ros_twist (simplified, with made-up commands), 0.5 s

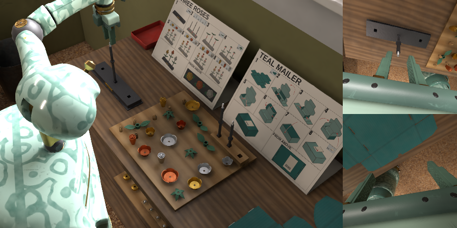R 521 -355 226, 0 0 -100, 0 -100 0, 110. L 300 669 243, 1 0 -100, 32 -95 0, 32. Base. Camera 161 -558 1127, 20 65 -73, 95 -30 -1

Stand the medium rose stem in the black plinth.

right_twist: {linear: {x: 0.000, y: 0.000, z: 0.000}, angular: {x: 0.00, y: 0.00, z: 0.00}}
right_gripper: {position: 0.110}
left_twist: {linear: {x: 0.109, y: -0.148, z: 0.073}, angular: {x: 0.00, y: 0.00, z: 0.00}}
left_gripper: {position: 0.032}
cmd_vel: {linear: {x: 0.000, y: 0.000}, angular: {z: 0.000}}
